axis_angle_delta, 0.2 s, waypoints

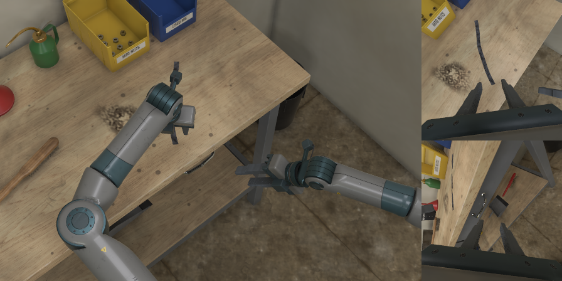R 680 210 860, 26 69 -68, -16 -66 -74, 48. L 742 420 983, 32 -2 -95, -3 -100 1, 56. Camera -160 271 2427, 52 3 -86, 8 -100 2

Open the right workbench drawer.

right position: 1.7 4.4 -2.9; rotation: 0.92 -0.26 -0.28 12.3; gripper: 3.9
left position: 7.5 0.9 -0.6; rotation: 0.07 -0.99 -0.10 5.0; gripper: 4.8
